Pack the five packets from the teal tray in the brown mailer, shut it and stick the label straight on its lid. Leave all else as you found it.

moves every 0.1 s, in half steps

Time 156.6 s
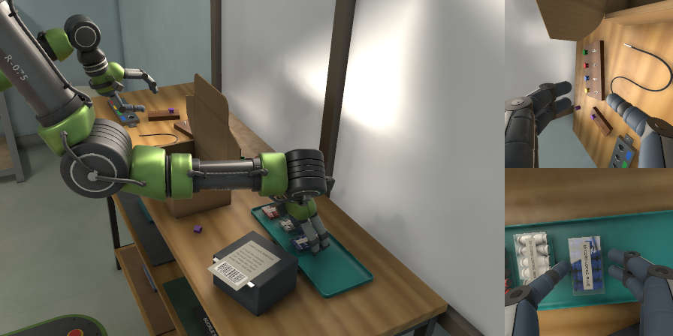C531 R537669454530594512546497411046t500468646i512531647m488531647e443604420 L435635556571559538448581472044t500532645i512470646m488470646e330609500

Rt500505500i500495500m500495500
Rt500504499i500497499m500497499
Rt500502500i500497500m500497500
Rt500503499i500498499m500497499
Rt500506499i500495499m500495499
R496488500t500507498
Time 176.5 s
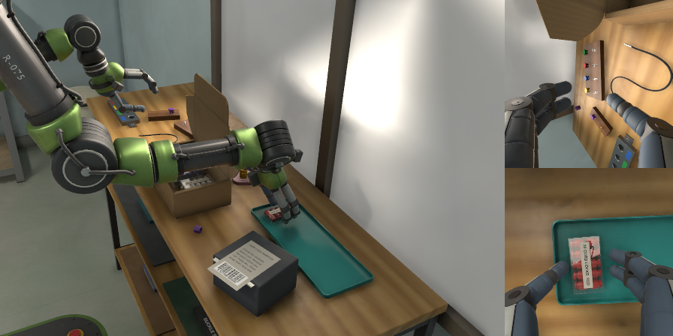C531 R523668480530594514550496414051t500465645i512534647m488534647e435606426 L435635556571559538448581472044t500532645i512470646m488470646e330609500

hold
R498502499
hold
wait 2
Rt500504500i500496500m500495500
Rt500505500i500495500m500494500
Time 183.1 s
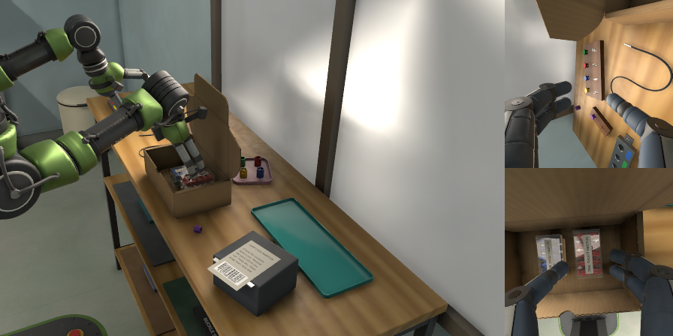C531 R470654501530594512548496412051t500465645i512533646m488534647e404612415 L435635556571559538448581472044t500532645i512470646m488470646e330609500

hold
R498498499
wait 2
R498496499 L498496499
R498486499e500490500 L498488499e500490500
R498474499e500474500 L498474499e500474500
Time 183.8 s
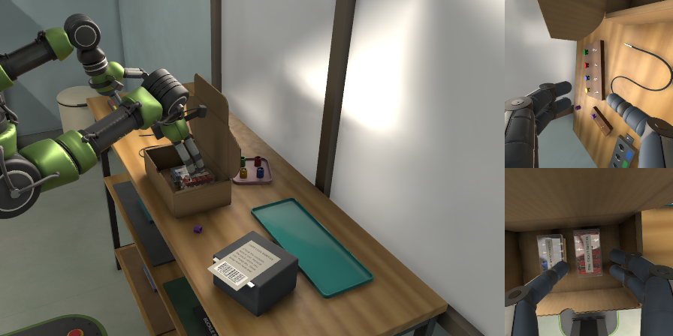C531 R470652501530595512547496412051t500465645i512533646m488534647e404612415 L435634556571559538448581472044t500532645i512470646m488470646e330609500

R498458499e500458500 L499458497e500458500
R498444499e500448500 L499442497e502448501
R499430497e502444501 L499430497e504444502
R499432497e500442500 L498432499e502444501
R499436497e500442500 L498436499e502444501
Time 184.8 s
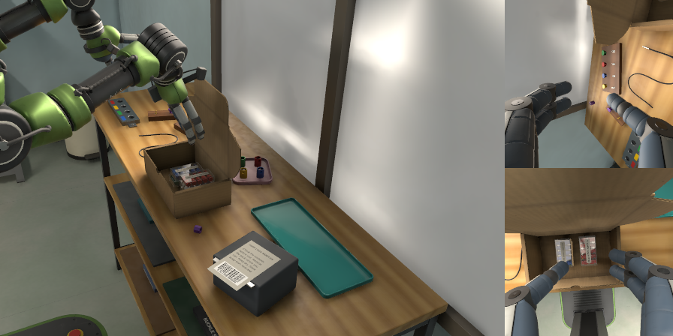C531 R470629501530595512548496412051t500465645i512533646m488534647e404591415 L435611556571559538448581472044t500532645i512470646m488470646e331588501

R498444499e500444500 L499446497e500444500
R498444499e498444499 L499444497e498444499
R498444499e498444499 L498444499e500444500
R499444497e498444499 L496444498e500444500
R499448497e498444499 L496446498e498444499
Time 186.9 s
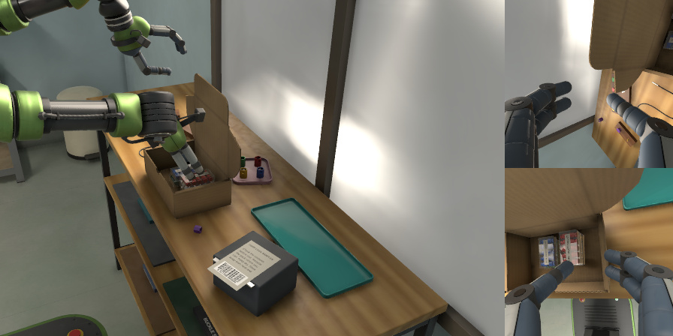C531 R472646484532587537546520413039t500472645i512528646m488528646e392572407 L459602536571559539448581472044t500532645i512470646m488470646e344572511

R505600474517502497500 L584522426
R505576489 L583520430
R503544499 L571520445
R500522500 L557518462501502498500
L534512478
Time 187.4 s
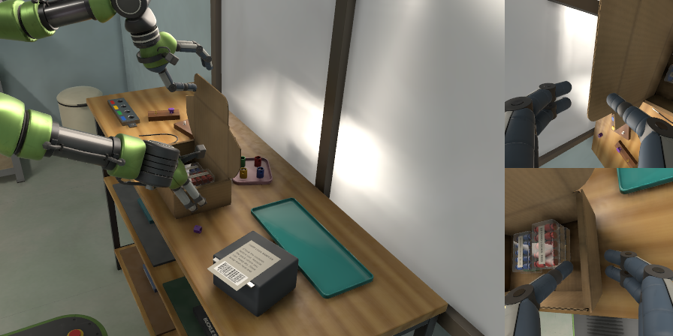C531 R473661481534583543545526415040t500471645i512528646m488528646e396572411 L475607524571559539448581472044t500532645i512470646m488470646e358573512

hold
hold
hold
hold
hold
hold
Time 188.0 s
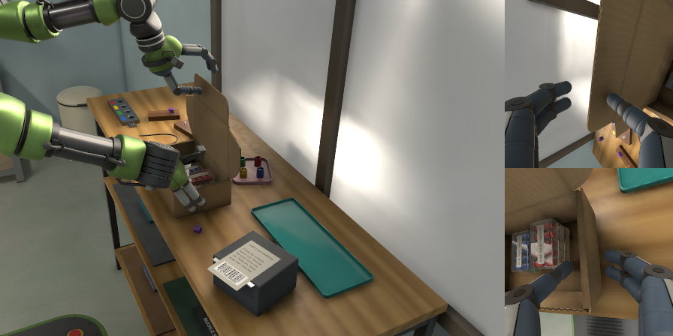C531 R473661481534584543545526415040t500471645i512528646m488528646e396572411 L477608523572558538448581473044t500532645i512470646m488470646e360572512

hold
L498498499
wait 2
Rt500505500i500495500m500495500 L498506499
L498514499
Rt500505500 L498520499
Rt500505500i500495500m500495500 L498522499
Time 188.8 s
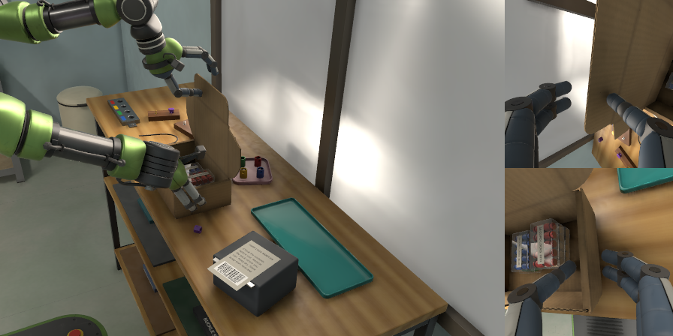C531 R473661481534584543545526415031t500475645i512524646m488524646e396572411 L477609523572558538448581473044t500532645i512470646m488470646e360572512

Rt500505500i500495500m500495500 L498522499
Rt500505500 L498522499
Rt500505500i500495500m500495500 L498520499
Rt500505500i500495500m500495500 L497520501
Rt500505500 L498516499
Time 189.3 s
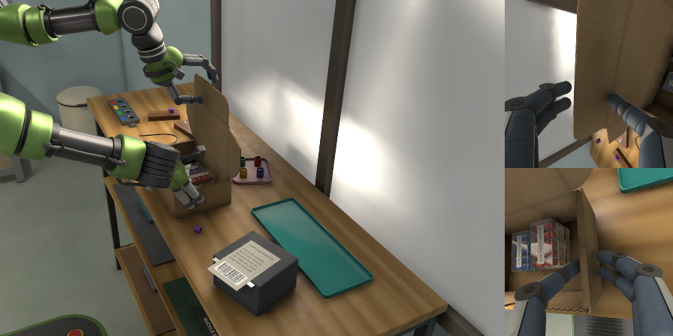C531 R473661481534584543545526415017t500483645i512517646m488517646e396572411 L477614523572558538448581473044t500532645i512470646m488470646e360572512

Rt500505500i500495500m500495500 L497514501
Rt500505500i500495500m500495500 L496512498
Rt500505500i500495500m500495500 L498510499
Rt500500499i500495500m500500499 L498506499
Rt500499500i500495500
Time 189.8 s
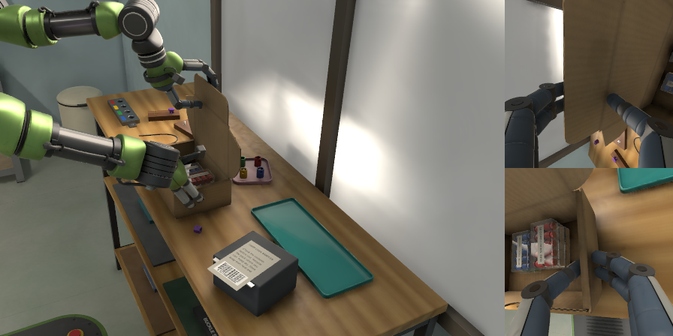C531 R473661481534584543545526415008t500487646i512511647m488514647e396572411 L477617523572558538448581473044t500532645i512470646m488470646e360572512

Rt500504499i500499499m500497499 L497502501502500495500
Rt500509497i500497498m500494498 L496504500506500487500
R497502501t500512495i500495497m500491498 L494506499512500479500
R498504499i500493497 L491508496516500470500
R498504499 L489508495519500463500
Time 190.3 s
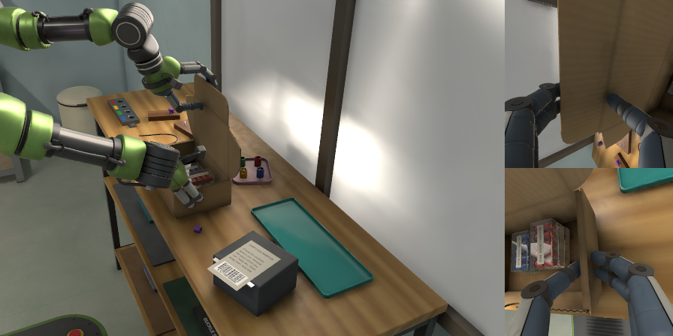C531 R473661481534584543545526415006t500489645i512510646m488513646e396572411 L477617523577549541456587477044t500532645i512470646m488470646e356573512

R498504499t500510496 L485508493521500459500
Ri500494498 L485508493522500457500
L486510492522500457500
L486512492522500457500
L486512492522500457500
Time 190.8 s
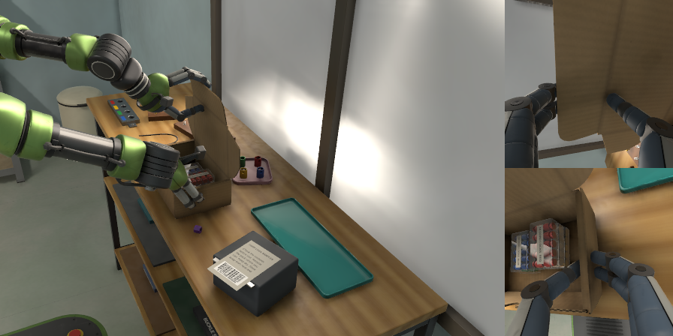C531 R473661481534583543545526415006t500488645i512510646m488513646e397572411 L475619522586520547483598491045t500531645i512469647m488469647e347573513

L486516492524502458500t500500501
L487518494524502458500t500501501
L489524495524502458500
L489530495521500459500
L492536494518500466500t500504501i500503499m500503499
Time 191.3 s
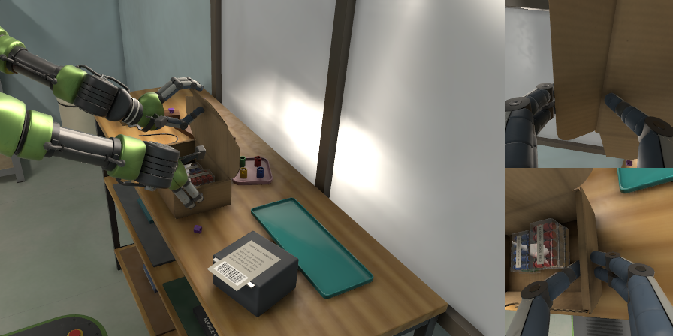C531 R473661481534583543545526415006t500488645i512510646m488513646e397572411 L472621521587487547511599506045t500529645i512466647m488466647e347573513

L494540495515502472500m500505499
L496542498513500477500t500504501i500506499m500507499
L496542498511500481500t500496500i500504500m500504500
L498538499507500484500t500491498i500506499m500506499
Rm500491497 L498534499506500487500t500487497i500508499m500508499
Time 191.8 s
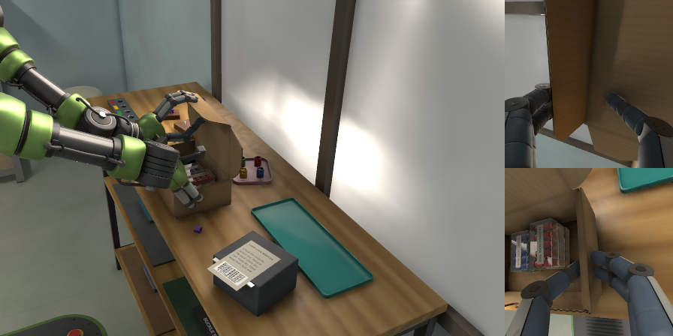C531 R473661481534583543545526415006t500488645i512510646m488513646e397572411 L471628520584470545527595515046t500529646i512466647m488466647e357573511

L498526499t500503500i500504500m500504500
Li500505500m500505500
L500506500501500498500
Li500506500m500506500
Lt500501500i500507499m500507499
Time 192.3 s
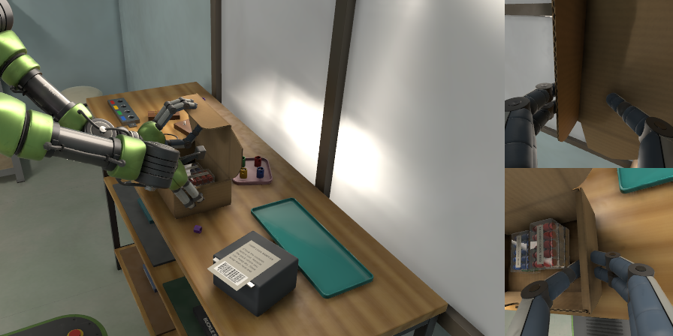C531 R473661481534583543545526415006t500488645i512510646m488513646e397572411 L471632519583466544530594515048t500531646i512466647m488466647e362572509

Li500507499m500507499
Li500507499m500508499
Li500507499
Li500507499
Li500507499m500507499
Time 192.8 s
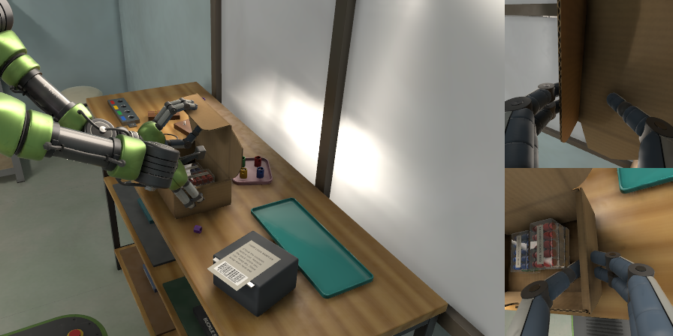C531 R473661481534583543545526415006t500488645i512510646m488513646e397572411 L471632519583466544530594515046t500532646i512469647m488469647e362572509

hold
Rt500507498i500496499m500493498 Lm500506498
R498500499t500502499i500499499m500498499
R498498499t500499500i500501500m500501500
Rt500498500i500502500m500502500
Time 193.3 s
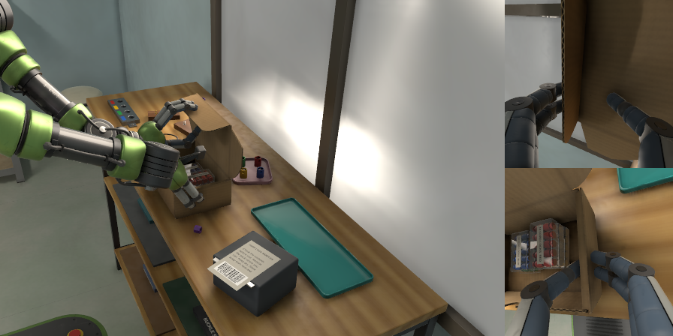C531 R473661481534584543545526415008t500487646i512511646m488513646e397572411 L471632519583466544530594515044t500532646i512470647m488470646e362572509

R498496499t500497500i500503500m500503500
R496482498t500496500i500504500m500504500 Li500504499
R498464495500498500500t500488500i500513500m500512500
R505436489503492499500t500481500i500520500m500519500 Lm500504500
R514414484504484500500t500475500i500526500m500525500
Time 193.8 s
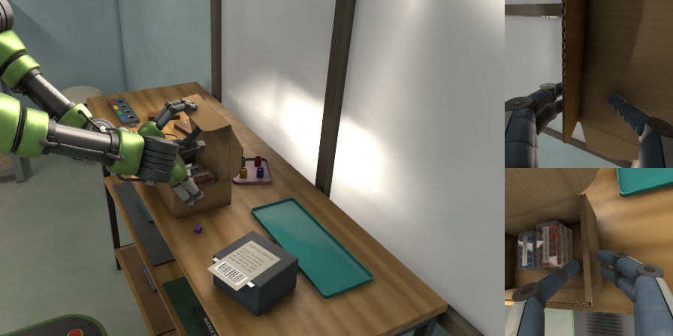C531 R473657480533583544546526415030t500476646i512522646m488524646e394572410 L471632519583466544530594515044t500532646i512471647m488470646e362572509

R525400483507474499500t500475499i500526500m500525500 Li500503499
R533394484507466499500t500482500m500517500
R534392493506460496500i500511500 Lm500503499
R529390504506458496500
R527390517505460494500 Li500502499
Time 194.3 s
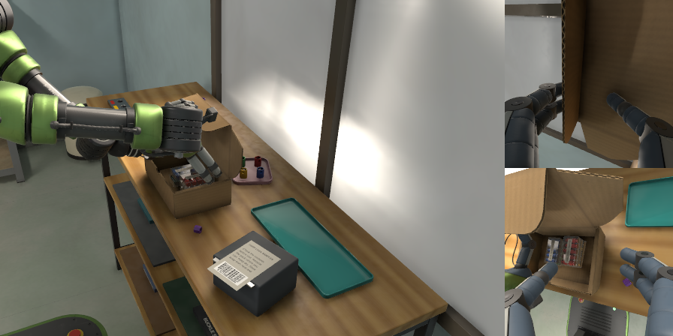C531 R478636479524581554564529429080t500451646i512548647m488548647e397572413 L471632519583466544530594515044t500532646i512470646m488470646e362572509

R529392529505460494500
R540400538505462494500 Lm500503500
R551412547506462496500 Li500503500
R561440550508464497500
R563470551507464499500 Li500503500
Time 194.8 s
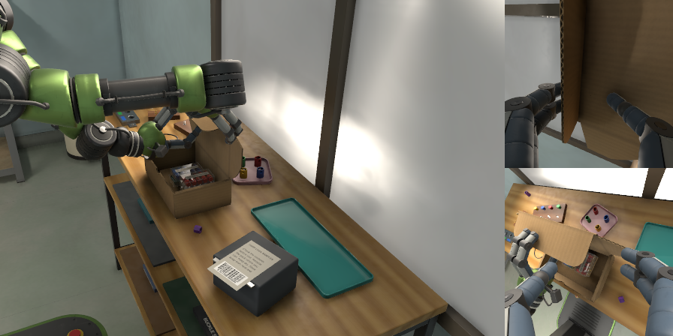C531 R487617487511578562581529449081t500450646i512548647m488548647e413572417 L471632519583466544530594515045t500532646i512469646m488469647e362572509

R552508539506472501500
R537534526504482502500
R518544513499492502500
R506540507497498503500
R498532504493502501500 Lm500504499
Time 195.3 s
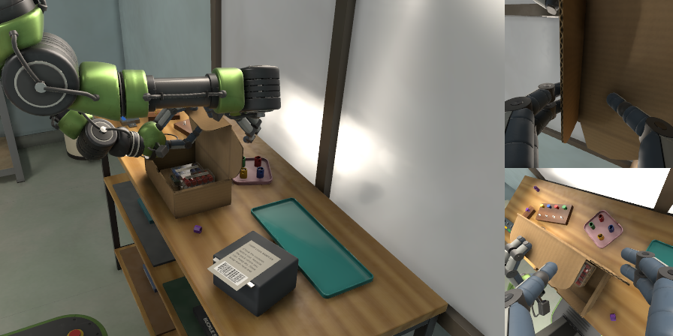C531 R494622492502577564587530461081t500450646i512548647m488548647e427570422 L471632519583466544530594515045t500532646i512469647m488469647e361572509

R495528502492504503500
hold
R498510499
hold
hold
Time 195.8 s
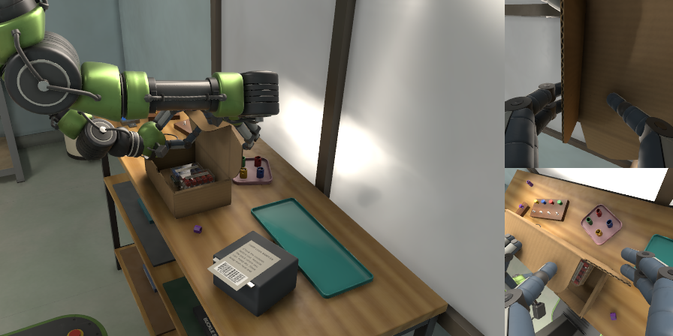C531 R494626492502579562586530458081t500450646i512548647m488548647e427570423 L471632519583466544530594515045t500532646i512470647m488470647e362572509

Rt500501499
hold
hold
hold
R497500501
hold
Rt500501501
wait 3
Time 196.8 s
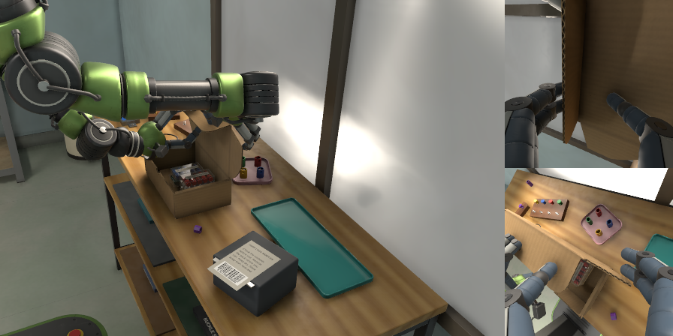C531 R494626492502579562586530458081t500450646i512548647m488548647e427570423 L471632519583466544530594516044t500532646i512470646m488470646e362572509

Rt500501500 L481494494t500504500i500498500m500498500
L462488483497500501500t500512500i500488500m500488500
L437480474489500504500t500517500i500480500m500479500
Rt500502500 L427470471477500507500t500514500i500483500m500483500
L437468480466502511500i500490500
